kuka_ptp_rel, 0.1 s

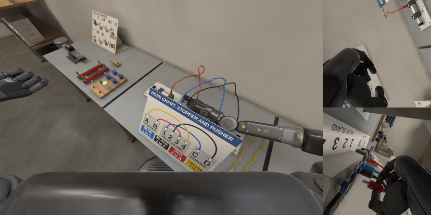R joints 49 67 -93 116 -68 -24 51, 453 -203 116, 95 -1 -31, 1 100 0, 2, tips 18 34 106, 19 57 107, 6 46 63, -10 43 55, -22 42 50. L joints 70 117 -80 114 2 40 7, 372 450 368, 96 -2 -27, 0 100 -6, 16, tips 17 -26 106, 17 -69 108, 6 -44 74, -10 -40 66, -21 -39 60. Torso joints 340. Base. Head 0 56. Camera 66 1 640, 55 0 -83, 0 -100 0

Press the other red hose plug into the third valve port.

R: PTP_REL {A1 -1.06, A2 -0.50, A3 0.06, A4 -1.25, A5 -4.51, A6 -1.55, A7 3.62}
R: GRIP(0.0)
L: GRIP(15.6)
